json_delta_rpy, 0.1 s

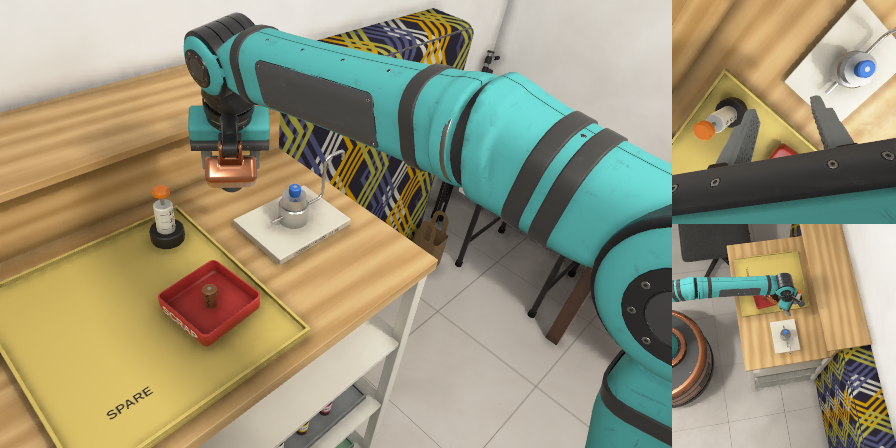R 758 -236 940, 16 -19 -97, -77 -64 0, 57. Camera 311 295 1438, 33 -68 -65, -86 -50 10

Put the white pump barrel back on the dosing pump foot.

{"arm": {"position": {"x": 11.0, "y": 14.4, "z": 0.3}, "rotation": {"roll": -1.4, "pitch": -1.6, "yaw": 2.5}}}
